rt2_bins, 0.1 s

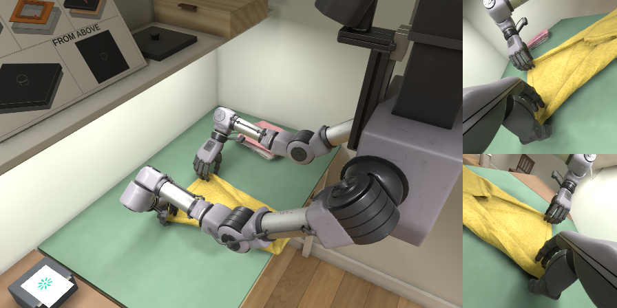R 615 -129 16, 1 6 -100, 14 99 6, 36, tips 16 21 124, 23 72 125, 5 73 125, -13 71 122, -33 72 109. L 614 125 16, 0 -5 -100, -13 99 -5, 35, tips 16 -22 125, 23 -71 126, 5 -72 125, -13 -72 121, -33 -72 109. Base. Camera 5 745 938, 40 -68 -61, -86 -52 1

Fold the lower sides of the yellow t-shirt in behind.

0 128 128 128 128 128 128 198 128 135 126 127 124 127 128 125 127 128 128 128 128 128 128 128 128 128 128 128 128 199 128 122 127 127 131 127 128 130 127 128 128 128 128 128 128 128 128 128
